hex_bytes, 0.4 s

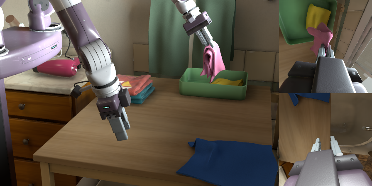R -48 460 973, 27 95 17, -11 20 -97, 35. L 268 371 1542, 52 84 -17, 77 -55 -32, 10. Base. Camera 1383, 0 34 94, 100 1 0

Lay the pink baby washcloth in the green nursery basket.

8017FC800800800800A08A2D88B907728833747F4C800800800
